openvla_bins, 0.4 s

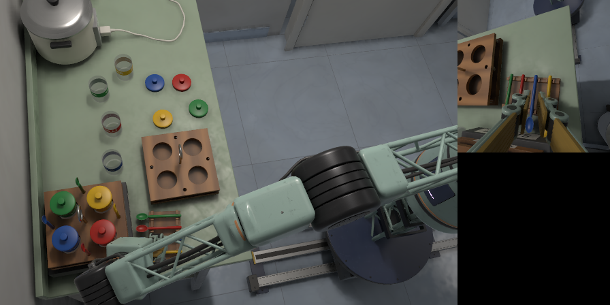R -184 245 1184, 16 -4 99, 1 100 4, 15. Camera 1267, 12 -38 -92

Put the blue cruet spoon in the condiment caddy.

125 127 148 128 128 128 21
